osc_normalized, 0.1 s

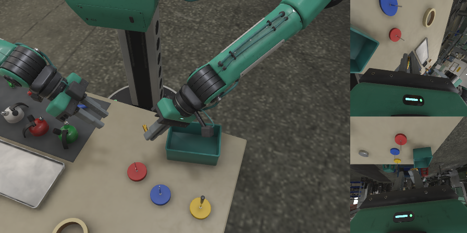R 563 113 215, 3 69 -72, -99 -5 -9, 26. L 556 240 161, 37 -61 -70, 46 -54 71, 8. Camera 925 379 791, -57 -11 -81, -19 98 0

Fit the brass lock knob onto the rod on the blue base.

[-0.006, 0.013, -0.013, 0.053, 0.134, -0.132, 0.53, 0.033, -0.071, 0.010, -0.062, -0.082, -0.032, 0.86]
